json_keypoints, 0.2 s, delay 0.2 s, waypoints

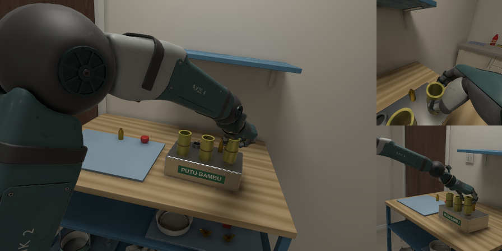R 683 -90 161, 46 39 -80, 64 -77 0, 37, tips 15 20 124, 24 72 125, 6 71 125. Camera 39 -225 458, 84 39 -37, 46 -88 12
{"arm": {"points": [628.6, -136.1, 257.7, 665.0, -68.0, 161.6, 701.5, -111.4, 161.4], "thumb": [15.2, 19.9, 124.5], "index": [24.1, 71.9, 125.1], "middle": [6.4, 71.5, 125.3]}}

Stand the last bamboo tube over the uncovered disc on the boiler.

{"arm": {"points": [627.8, -136.2, 245.2, 669.6, -73.2, 149.6, 696.9, -106.1, 149.4], "thumb": [16.4, 41.9, 119.5], "index": [22.8, 61.1, 122.6], "middle": [6.4, 61.4, 121.6]}}
